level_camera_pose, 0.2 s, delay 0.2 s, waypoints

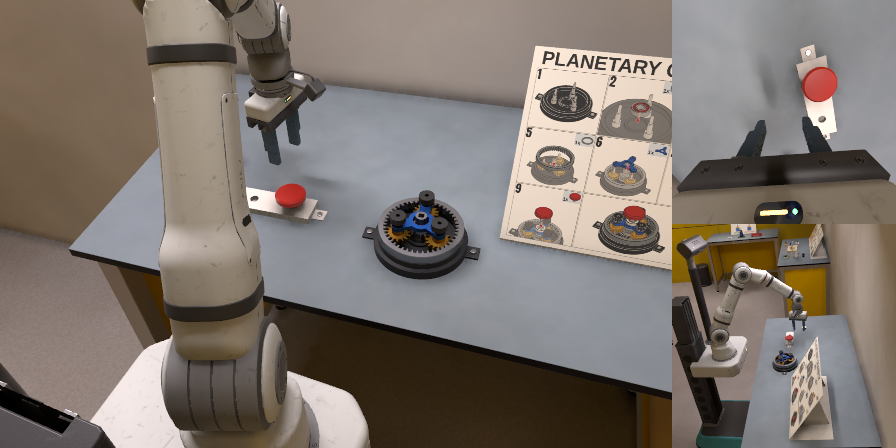R -137 626 839, 0 100 0, -51 0 -86, 52. Camera 710, -5 70 71, 100 7 0
R466656460500600500449500414052

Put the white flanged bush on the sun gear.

R453659467500600500478500402052
